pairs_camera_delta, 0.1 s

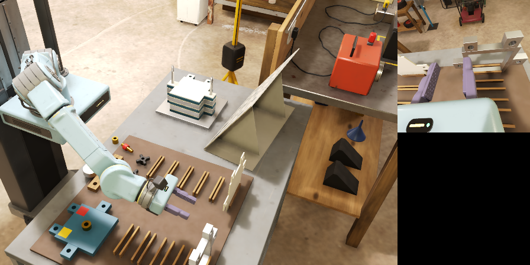R -34 202 962, 90 44 -4, -32 59 -74, 42. Base. Camera 962, 4 -75 -66

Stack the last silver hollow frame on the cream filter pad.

position x=+14 y=+30 z=-13 rotation rx=+0.8 ry=+5.0 rz=+0.1 | base forward=+0 left=+0 turn_left=+0.0
